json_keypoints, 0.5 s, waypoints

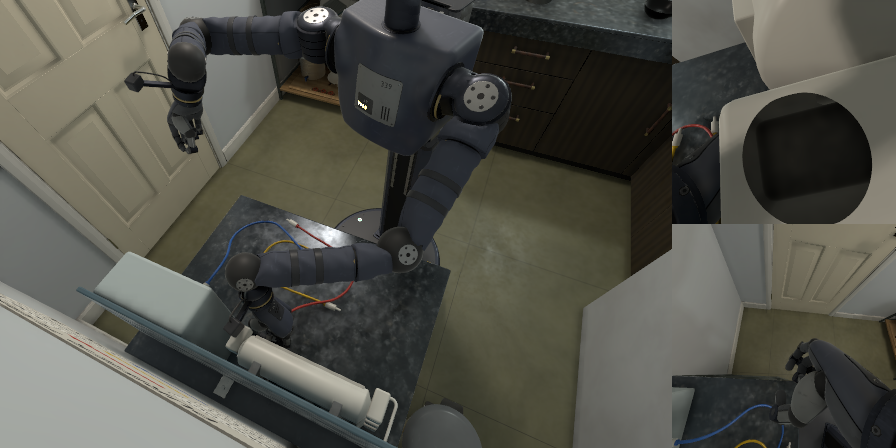R 490 -275 256, 35 38 -86, -4 -91 -42, 20, tips 17 23 106, 17 71 108, 6 44 74, -10 40 66, -21 39 59. L 658 121 45, 45 -21 -87, 43 -80 42, 0, tips 12 -39 104, 18 -61 108, 6 -46 62, -10 -43 56, -22 -42 51. Base. Camera 698 414 855, -40 -39 -83, -66 75 -4
{"right": {"points": [448.5, -321.2, 358.5, 490.9, -257.4, 264.0, 489.2, -293.3, 247.3], "thumb": [16.8, 22.7, 106.4], "index": [16.8, 70.9, 107.6], "middle": [6.4, 43.7, 74.3], "ring": [-10.1, 40.3, 65.9], "little": [-21.4, 38.5, 59.2]}, "left": {"points": [603.7, 145.9, 149.0, 662.3, 112.9, 49.1, 653.7, 129.0, 40.8], "thumb": [12.4, -39.1, 103.5], "index": [18.0, -60.9, 107.7], "middle": [6.3, -45.7, 62.4], "ring": [-9.9, -43.2, 56.0], "little": [-21.8, -41.9, 50.7]}, "base": [0.0, 0.0, 0.000]}

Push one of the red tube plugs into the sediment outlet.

{"right": {"points": [449.8, -320.3, 358.1, 492.1, -256.6, 263.5, 490.3, -292.6, 246.8], "thumb": [16.9, 22.9, 106.8], "index": [16.7, 71.4, 107.6], "middle": [6.4, 43.7, 73.8], "ring": [-10.1, 40.1, 65.2], "little": [-21.1, 38.5, 59.2]}, "left": {"points": [604.5, 151.5, 148.4, 663.9, 116.2, 49.7, 656.3, 132.7, 41.3], "thumb": [21.7, -61.3, 87.2], "index": [25.5, -29.9, 84.9], "middle": [6.3, -45.7, 62.5], "ring": [-10.2, -43.7, 55.6], "little": [-22.2, -41.6, 51.0]}, "base": [0.1, 0.0, 0.000]}
